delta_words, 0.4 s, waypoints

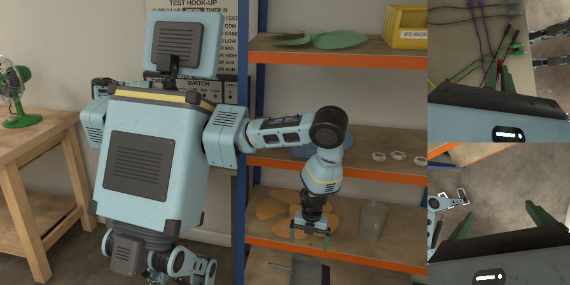R 329 899 965, 1 100 -1, 93 -1 -37, 110. L -160 695 1523, 37 88 -30, -62 -1 -79, 11. Base. Camera 1611, -1 44 90, 100 3 0

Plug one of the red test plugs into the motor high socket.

R up 1 tipaway 0 L right 21 up 10 away 28 ccw 36 close 11 B500500500
